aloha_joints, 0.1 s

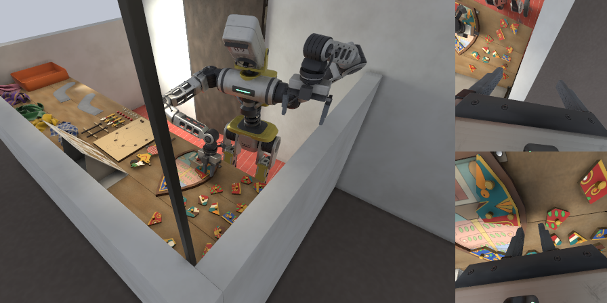R joints 77 25 -106 113 -120 78 -80, 369 -55 74, 19 -2 -98, 9 100 0, 30. L joints -13 138 35 80 136 -108 19, 377 339 539, 0 0 -100, 0 100 0, 110. Torso joints 469. Base. Camera 1062 454 960, -65 -37 -66, -49 87 -1
[-0.226, 2.414, 0.613, 1.392, 2.372, -1.891, 0.328, 1.00, 1.349, 0.431, -1.842, 1.965, -2.102, 1.353, -1.404, 0.27, 0.469, 0.000, 0.000, 0.000]

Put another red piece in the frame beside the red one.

[-0.226, 2.414, 0.613, 1.393, 2.373, -1.891, 0.329, 1.00, 1.324, 0.272, -1.774, 1.657, -1.888, 1.325, -1.599, 0.35, 0.469, 0.000, 0.000, 0.000]
